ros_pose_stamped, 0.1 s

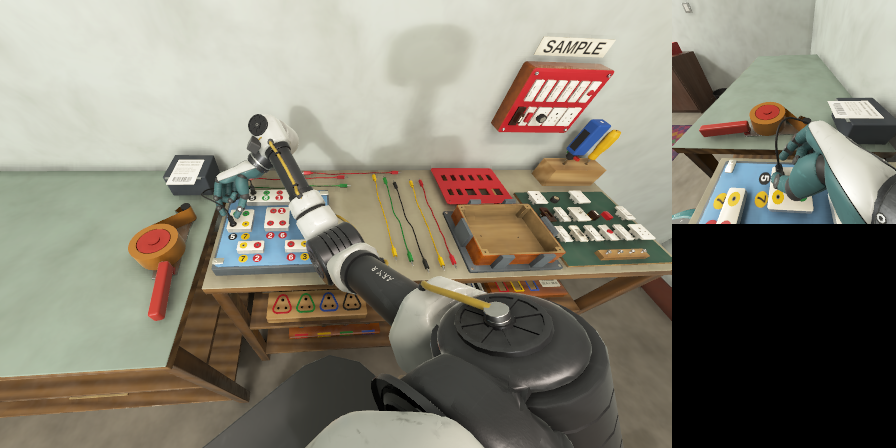R 589 -128 90, -41 46 -79, 75 66 0, 10, tips 15 29 124, 15 64 125, 7 44 75, -10 40 66, -22 39 59. Base. Head -38 46. Camera 97 -53 578, 48 -42 -77, -61 -79 5
pose: {position: {x: 0.5890, y: -0.1285, z: 0.0897}, orientation: {x: -0.387, y: -0.863, z: -0.134, w: 0.297}}
gripper: {position: 0.0098}
thumb: {thumb_x: 0.0150, thumb_y: 0.0294, thumb_z: 0.1244}
index: {index_x: 0.0153, index_y: 0.0645, index_z: 0.1251}
middle: {middle_x: 0.0067, middle_y: 0.0438, middle_z: 0.0746}
ring: {ring_x: -0.0100, ring_y: 0.0403, ring_z: 0.0657}
little: {little_x: -0.0215, little_y: 0.0393, little_z: 0.0592}
base: {forward: 0.0000, left: 0.0000, turn_left: 0.000}
head: {pan: -0.662, tilt: 0.806}

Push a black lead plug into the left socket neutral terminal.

pose: {position: {x: 0.5890, y: -0.1260, z: 0.0899}, orientation: {x: -0.387, y: -0.863, z: -0.134, w: 0.297}}
gripper: {position: 0.0095}
thumb: {thumb_x: 0.0149, thumb_y: 0.0296, thumb_z: 0.1244}
index: {index_x: 0.0150, index_y: 0.0650, index_z: 0.1249}
middle: {middle_x: 0.0066, middle_y: 0.0433, middle_z: 0.0742}
ring: {ring_x: -0.0100, ring_y: 0.0403, ring_z: 0.0658}
little: {little_x: -0.0212, little_y: 0.0393, little_z: 0.0590}
